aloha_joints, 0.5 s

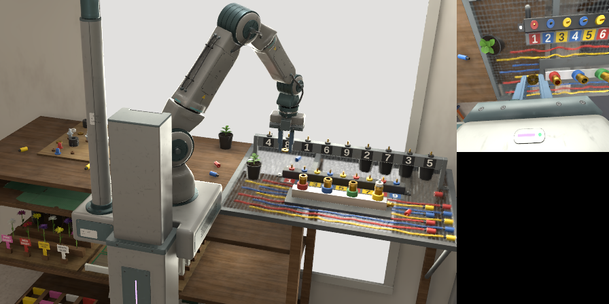R joints 50 28 18 110 -13 44 -26, 443 -273 163, 0 0 -100, 2 -100 0, 23. Torso joints 596. Base. Camera -1424 -541 962, 89 22 -40, 25 -97 3
[0.873, 0.490, 0.319, 1.927, -0.220, 0.760, -0.446, 0.21, 0.596, 0.000, 0.000, 0.000]

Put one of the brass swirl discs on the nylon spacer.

[1.051, 0.639, 0.309, 1.657, -0.242, 0.883, -0.662, 0.15, 0.595, 0.000, 0.000, 0.000]
